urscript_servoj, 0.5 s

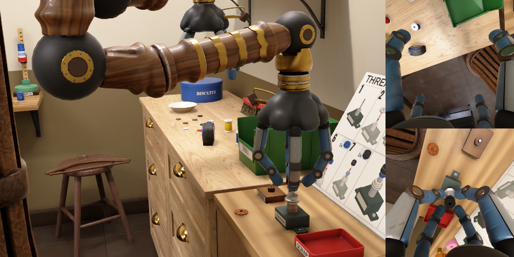R joints 9 -11 2 110 1 -98 33, 445 -316 98, 0 0 -100, 71 -70 0, 35, tips 0 -27 179, 27 0 179, 0 28 179, -27 0 179. L joints -73 41 88 107 -43 -104 63, 586 131 259, 0 0 -100, 0 -100 0, 195, tips 0 110 179, 110 0 179, 0 -110 179, -110 0 179. Torso joints 631. Camera -255 -940 444, 57 78 -25, 80 -60 -4
servoj([0.1589, -0.1946, 0.0365, 1.9142, 0.0091, -1.7149, 0.5821]) # right
rq_move(209) # right
set_thumb([0.000, -0.027, 0.179]) # right
set_index([0.027, 0.000, 0.179]) # right
set_middle([0.000, 0.028, 0.179]) # right
set_ring([-0.027, 0.000, 0.179]) # right
servoj([-1.2692, 0.7200, 1.5373, 1.8652, -0.7466, -1.8111, 1.0954]) # left
rq_move(0) # left
set_thumb([0.000, 0.110, 0.179]) # left
set_index([0.110, 0.000, 0.179]) # left
set_middle([0.000, -0.110, 0.179]) # left
set_ring([-0.110, 0.000, 0.179]) # left
set_torso([0.631])

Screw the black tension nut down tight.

servoj([0.0442, -0.1969, 0.1294, 1.9133, 0.0256, -1.7137, -0.3423]) # right
